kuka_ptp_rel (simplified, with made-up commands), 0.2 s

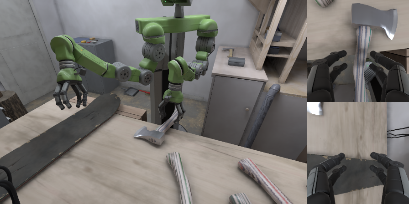R joints 72 34 69 31 151 151 104, 377 -686 198, 55 -7 -83, 63 -62 47, 62, tips 18 -39 147, 18 39 147, -18 39 147, -18 -39 147. L joints -51 34 56 29 130 134 -143, 466 -273 62, 15 -19 -97, -80 -60 -1, 56, tips 19 37 146, 18 -35 146, -18 -35 146, -18 39 147. Torso joints 609. Camera 1012 -579 562, -78 31 -55, 38 92 -2

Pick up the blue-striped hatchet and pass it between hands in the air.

R: PTP_REL {A1 0.01, A2 -0.12, A3 0.21, A4 0.01, A5 -0.08, A6 0.13, A7 -0.08}
R: GRIP(62.5)
L: PTP_REL {A1 -0.66, A2 15.77, A3 -14.77, A4 -6.98, A5 1.29, A6 -5.21, A7 4.95}
L: GRIP(59.7)
L: SET_index({index_x 0.0, index_y 0.0, index_z 0.9})
